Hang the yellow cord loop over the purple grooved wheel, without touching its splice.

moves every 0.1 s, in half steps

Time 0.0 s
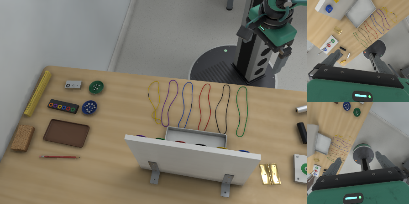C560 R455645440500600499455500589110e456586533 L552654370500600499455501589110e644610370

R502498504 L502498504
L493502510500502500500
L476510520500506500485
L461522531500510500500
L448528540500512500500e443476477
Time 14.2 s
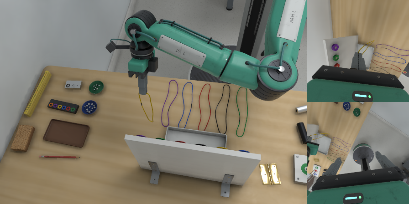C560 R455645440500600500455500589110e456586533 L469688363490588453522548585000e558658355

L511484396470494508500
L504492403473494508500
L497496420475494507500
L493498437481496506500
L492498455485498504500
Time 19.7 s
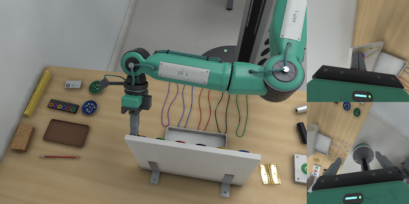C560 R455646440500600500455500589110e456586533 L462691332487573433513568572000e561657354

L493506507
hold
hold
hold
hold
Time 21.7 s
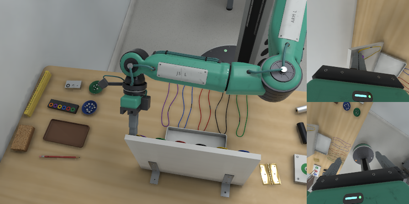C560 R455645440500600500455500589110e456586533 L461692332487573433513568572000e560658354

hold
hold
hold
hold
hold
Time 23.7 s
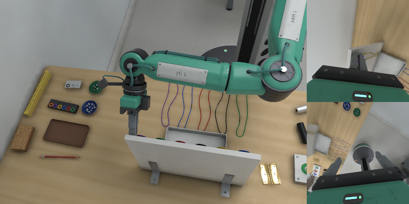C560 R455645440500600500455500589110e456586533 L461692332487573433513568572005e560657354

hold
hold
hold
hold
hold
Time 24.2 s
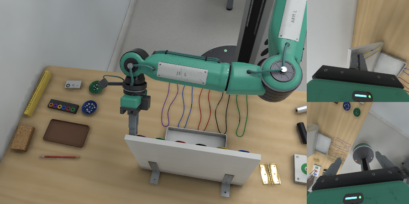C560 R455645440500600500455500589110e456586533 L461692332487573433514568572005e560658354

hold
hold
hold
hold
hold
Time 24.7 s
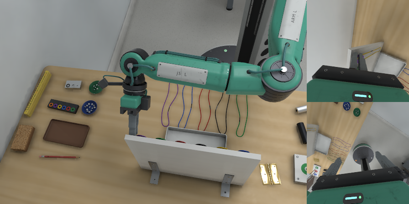C560 R455645440500600500455500589110e456586533 L461692332487573433514568572005e560658354

hold
hold
hold
hold
hold
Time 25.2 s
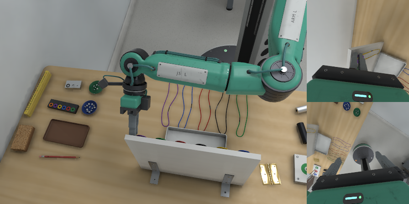C560 R455645440500600500455500589110e456586533 L461692332487573433514568572005e560658354

hold
hold
hold
hold
hold
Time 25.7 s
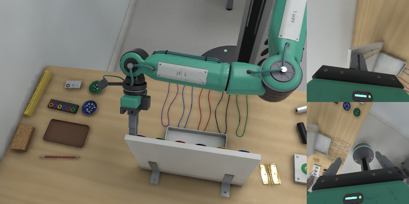C560 R455645440500600500455500589110e456586533 L461692332487573433514568572005e560658354

hold
hold
hold
hold
hold
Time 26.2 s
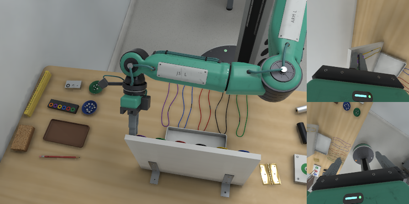C560 R455645440500600500455500589110e456586533 L461692332487573433514568572005e560658354

L503490514
L506484526500500500518
L509476540
L512470552500500500539
L514464568
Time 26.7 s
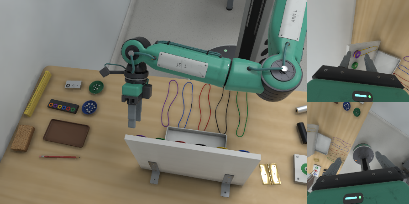C560 R455645440500600500455500589110e456586533 L463687341487573433514568572054e560657354

L515462576500500500536
L515466574
L514470568
L510478556e481494506
L509482543e485490504
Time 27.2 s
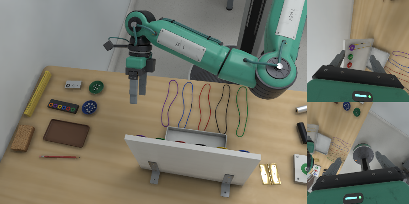C560 R455645440500600500455500589110e456586533 L466680357487573433514568572080e556655355

L507490525
hold
hold
hold
hold
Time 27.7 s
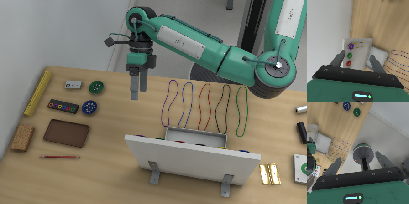C560 R455646440500600500455500589110e456586533 L467680359487573433514568572080e556654355

hold
hold
hold
hold
hold
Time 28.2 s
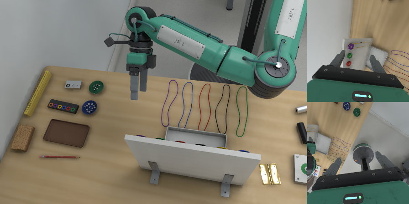C560 R455645440500600500455500589110e456586533 L467680359487573433514568572080e556654355

done
